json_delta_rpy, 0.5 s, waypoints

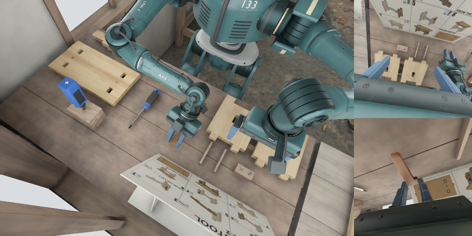R 485 42 52, 52 -5 -86, 13 99 2, 28. L 470 250 276, 0 0 -100, 0 -100 0, 110. Base. Camera 724 152 750, -42 -19 -89, -51 86 6

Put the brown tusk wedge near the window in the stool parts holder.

{"right": {"position": {"x": -1.2, "y": 1.6, "z": -38.7}, "rotation": {"roll": -0.1, "pitch": 0.2, "yaw": 1.5}, "grip": 0.00}, "left": {"position": {"x": 0.1, "y": -0.1, "z": 0.0}}, "base": {"forward": -0.2, "left": -0.1, "turn_left": 0.0}}
